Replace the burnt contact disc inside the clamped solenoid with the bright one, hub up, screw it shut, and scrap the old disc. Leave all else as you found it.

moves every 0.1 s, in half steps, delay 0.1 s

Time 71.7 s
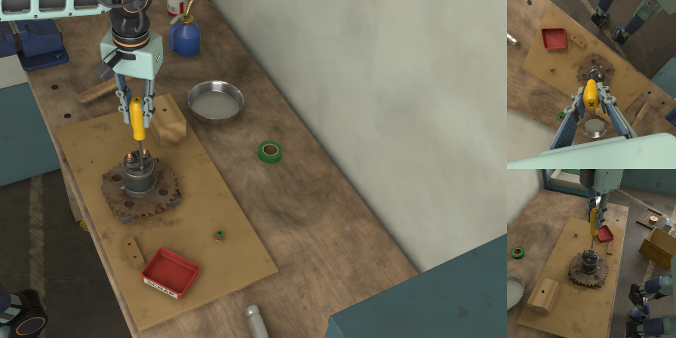C549 R456706462500600500402500522026e380629418

R499500502499500502500
hold
R500500500500500500500
hold
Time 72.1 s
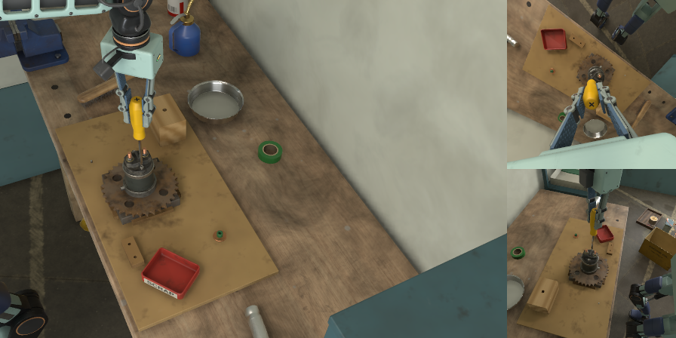C549 R456706462500600500403500522026e381629419

R500500500
R502504501
R502510501
R500516500500494500500
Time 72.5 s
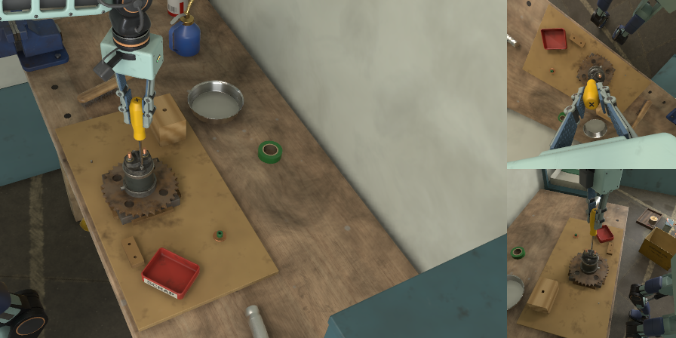C549 R456707462500600500403500522026e381629419

R498512499500456500500
R500506500500416500500
R500506500500398500500
R500506500500394500500
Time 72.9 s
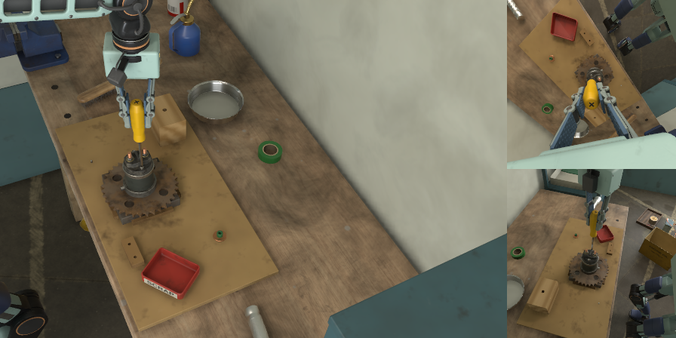C549 R456708462500600500402500482026e381629419

R500506500500392500500
R500506500502392501500
R500506500502394501500
R500506500500394500500
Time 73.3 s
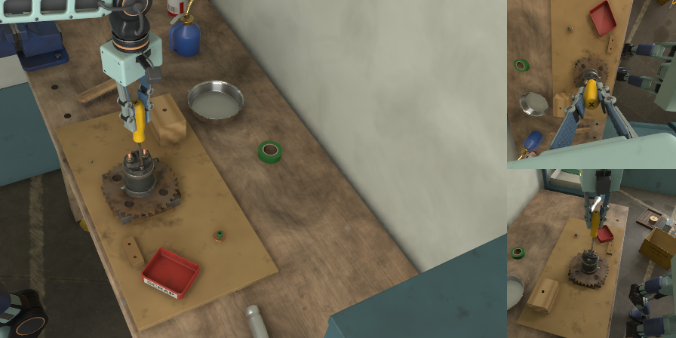C549 R456708462500600500444500417026e381629418

R500506500500394500500e497500503
R500506500500392500500
R498506499500394500500
R498506499499394502500
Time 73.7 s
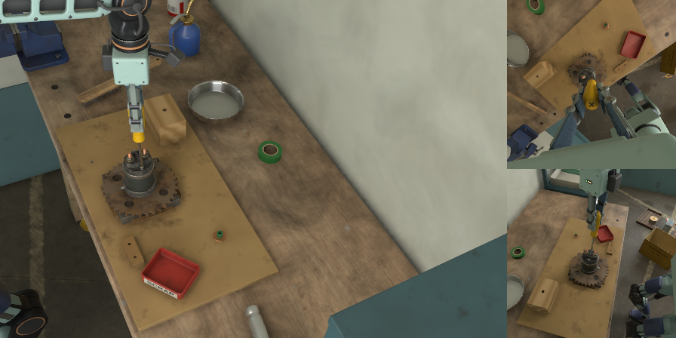C549 R455708462500600500520500402026e381629418

R501506498499394502500
R501506498499394502500
R501506498499394502500
R501506498499392502500
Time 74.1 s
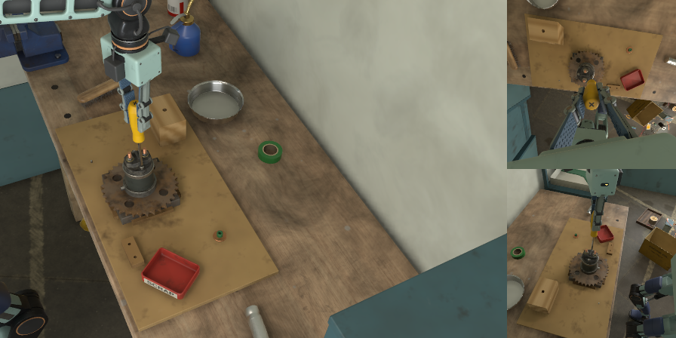C549 R455708462500600500583500445026e381629417

R501506498499392502500
R501506498500394500500
R501506498502394501500
R500506500499394502500
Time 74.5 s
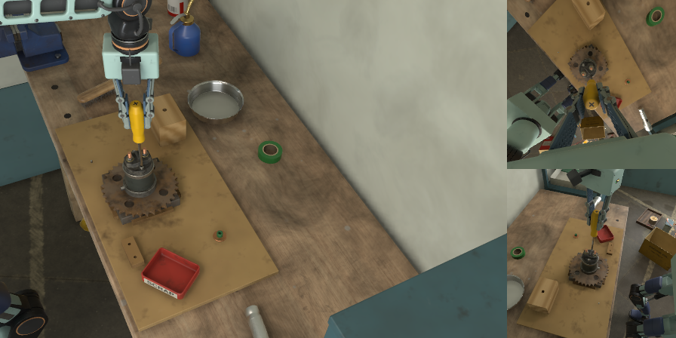C549 R456708462500600500598500521026e382629416

R500506500499394502500
R500506500500394500500
R501506498502394501500
R501506498499400502500
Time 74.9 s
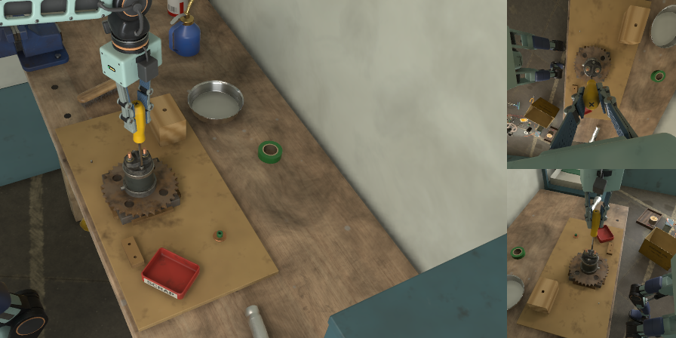C549 R456708462501600500554499584026e382629415

R500506500499436502500
hold
hold
hold
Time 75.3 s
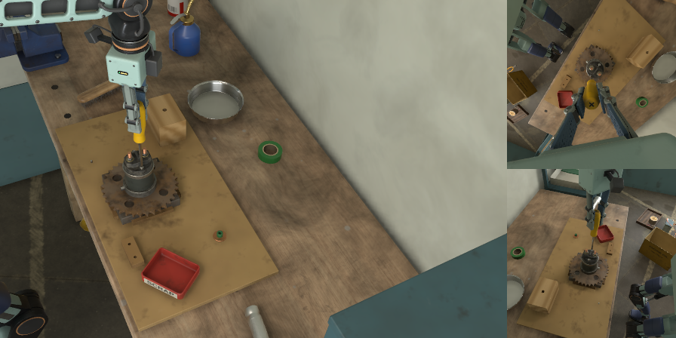C549 R456708462500600500520500598026e382629415

R500504500
R502502501
R502500501
R500498500
R499494497
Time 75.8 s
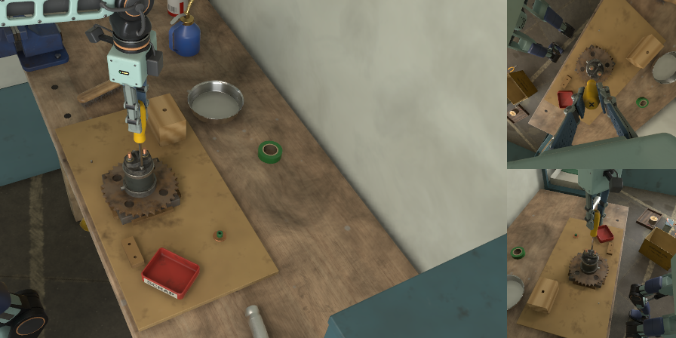C549 R456708462500600500520500598026e383629415

R498490499
R500476500
R502462501
R501454503500502500500
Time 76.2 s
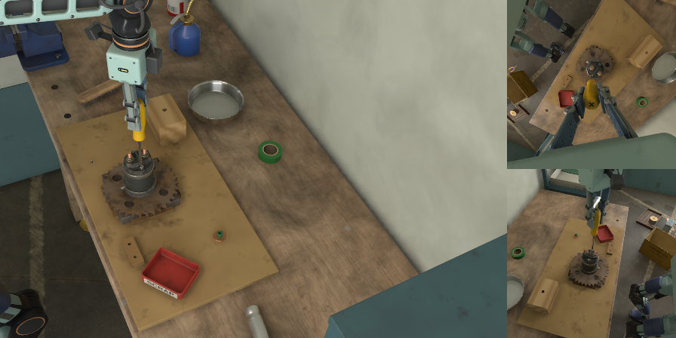C549 R456705462500600500520500598026e382629415

R500456511500506500500
R503470536500514500500
R508486561498524499500
R510500584498532499500
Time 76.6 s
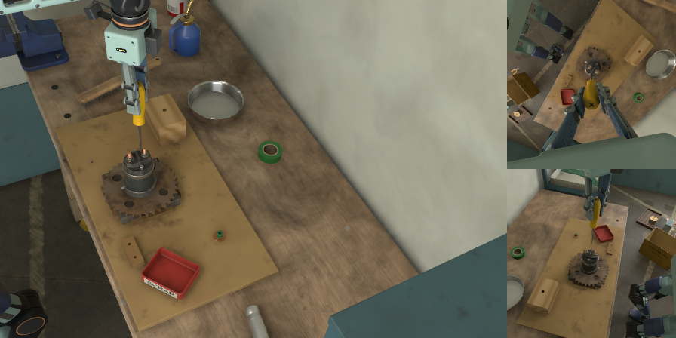C549 R456696465500600500525500597026e384629416

R511508592500536500500
R509514596501538498500
R510518599501540498500
R510520599501540498500e534540572
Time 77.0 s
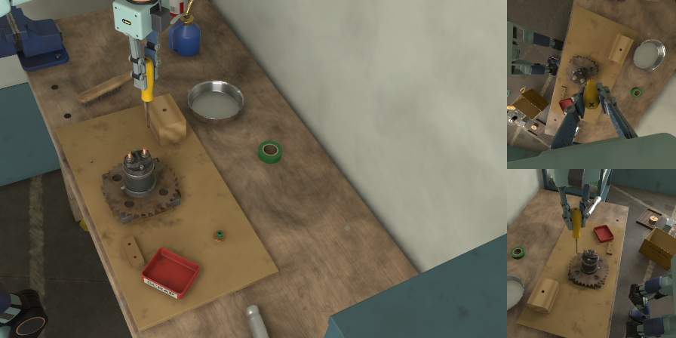C549 R458697484500600499549501587026e393635427

R511524597501538498500
R509528596501538498500
R509532592501538498500
R509538579501536498500
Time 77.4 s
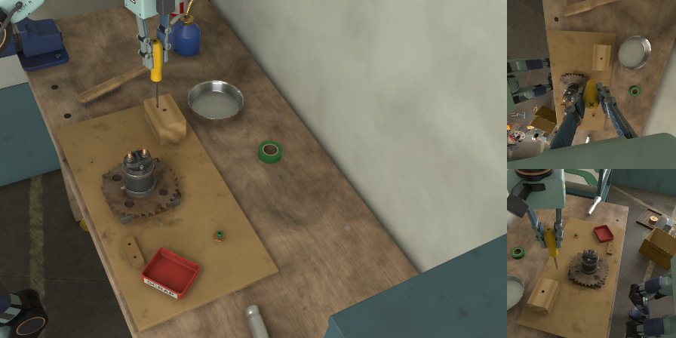C549 R460702505500600499572501569026e401645443

R506542565501532498500
R503538540502522501500
R502528518502514501500
R501514503
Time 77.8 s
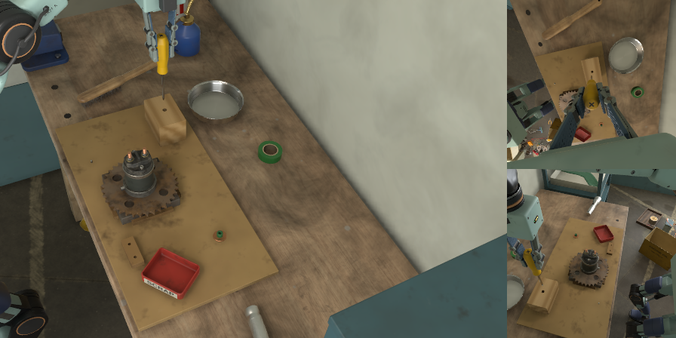C549 R462711519500600498586501551026e406656455

R500504500
hold
hold
R500514500
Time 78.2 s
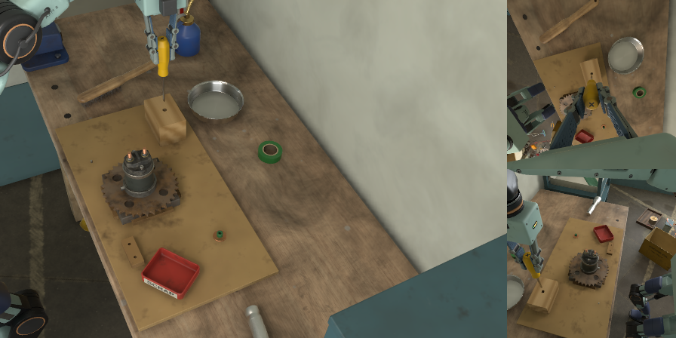C549 R462713520500600499588501548026e406656455

R501528503
R501536503
R500538500
R500546500501500498500
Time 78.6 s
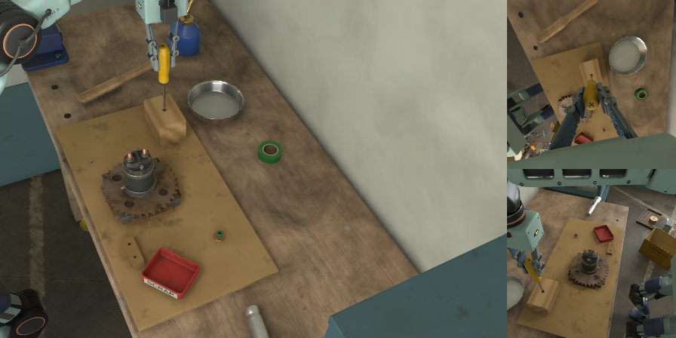C549 R462719520500600499588501548026e406656455

R500556500
R500560500
R500556500
R500542500
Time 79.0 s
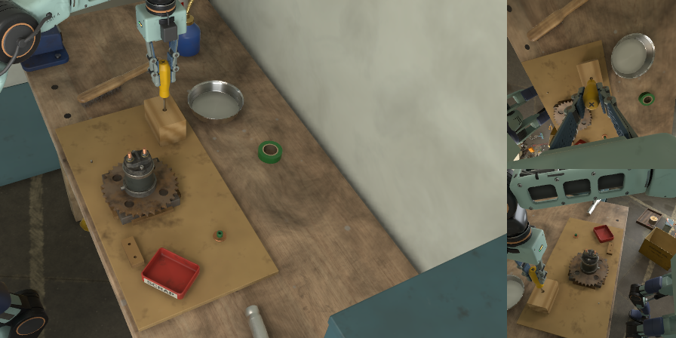C549 R462731520500600499588500548026e405655455

R500524500
R500510500
hold
hold
R500502500500500500530
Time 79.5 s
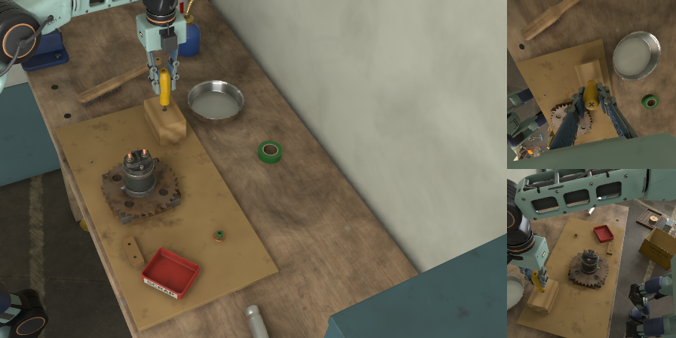C549 R462736520500600499588500548026e406656455

hold
hold
hold
hold
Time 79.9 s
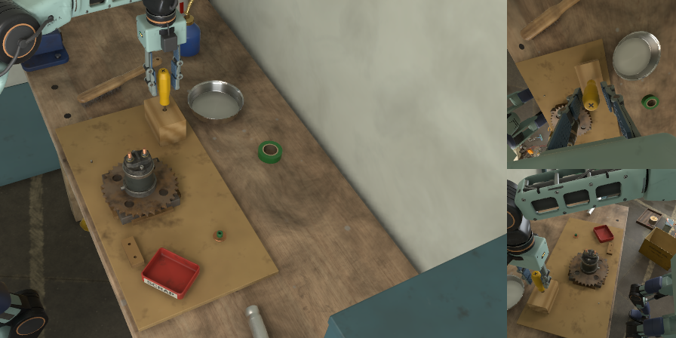C549 R462736520500600499588500548051e406656455

hold
hold
hold
hold
R500478500500500500514
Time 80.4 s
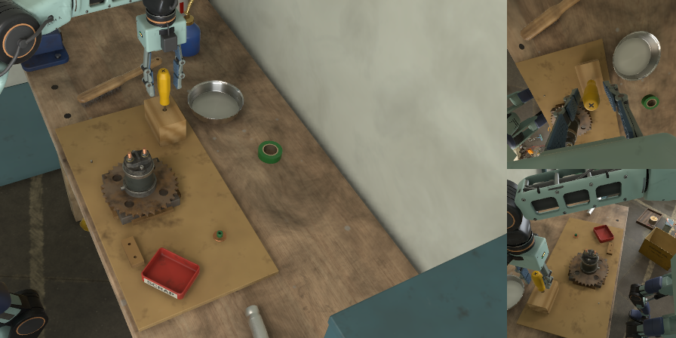C549 R462736520500600499588500548056e406656455

R500454500
R500430500
R501422498
R499428487
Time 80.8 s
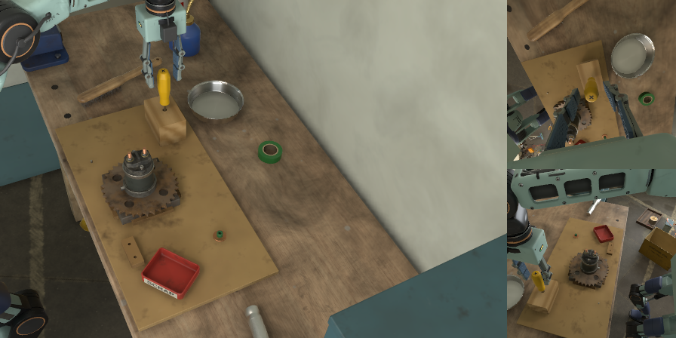C549 R462727520501600499588500548056e405655454

R495444470
R489462440
R485474412
R483484396
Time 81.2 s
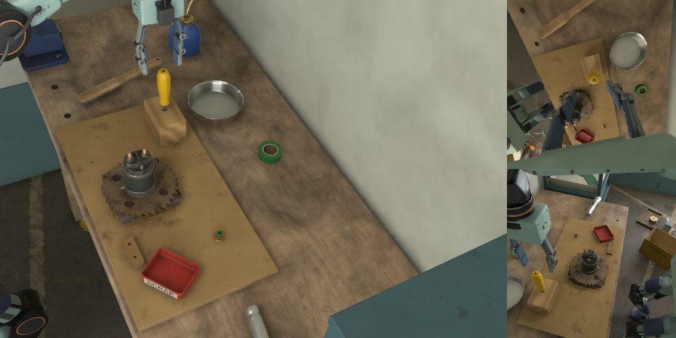C549 R461715513501600499588500548070e402649448

R481492396
R481500396499502502500
R483508396
R484524399499500502500
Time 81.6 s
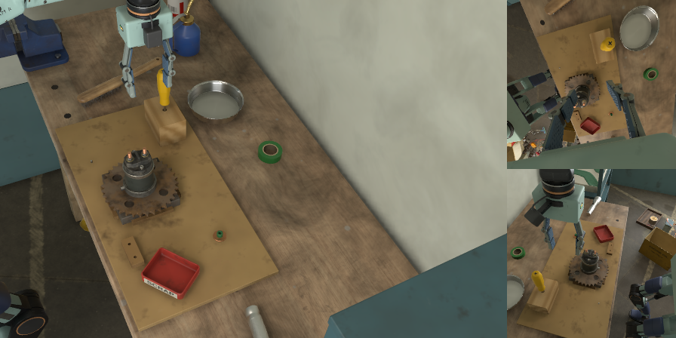C549 R457713491501600500588500548070e393636432

R483542407
R486564426
R491582447500500500500
R496588473
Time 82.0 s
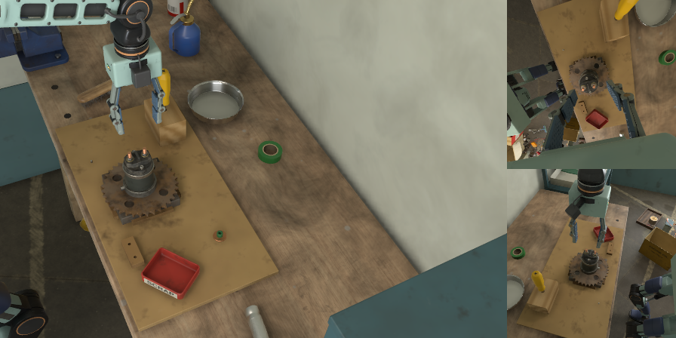C549 R454722471500600500588500548070e385631421

R498578488
R499560497
R500540500
R499518502
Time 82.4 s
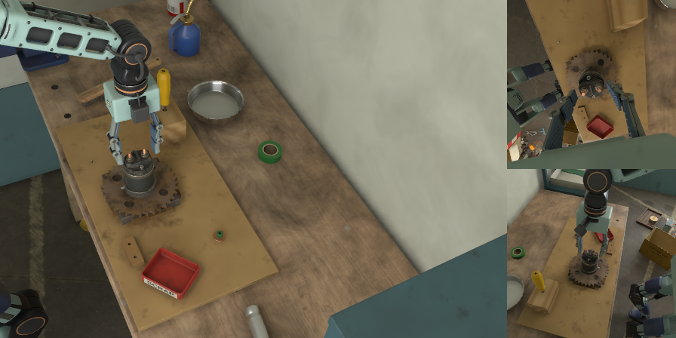C549 R453739467500600500588500548070e388632422

hold
hold
hold
R502500501500500500460
R500500500500500500460
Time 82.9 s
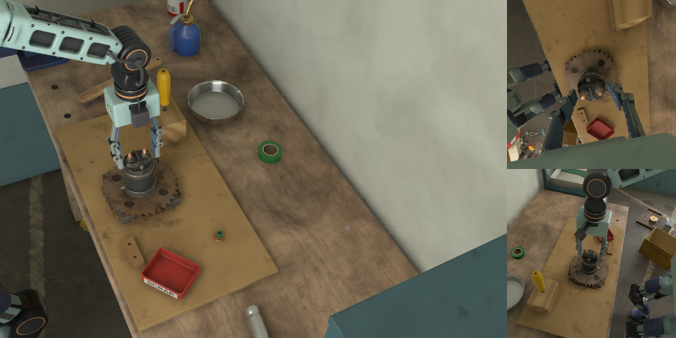C549 R453741467500600500588500548070e389632423

R500500500500500500460
R500498500500500500460
R500500500500500500490
R500500500500500500490
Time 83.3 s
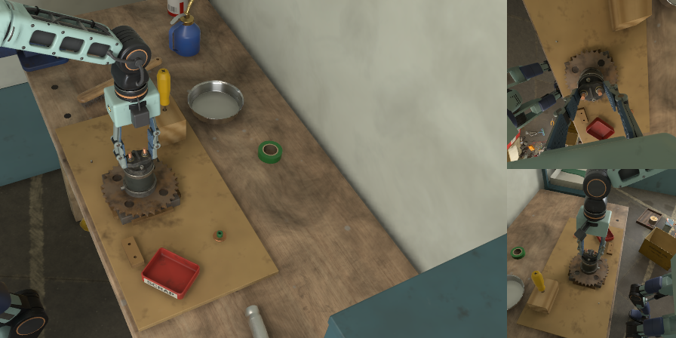C549 R453741467500600500588500548055e389632423

R500500500500500500490
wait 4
R500496500
R500492500
R500490500
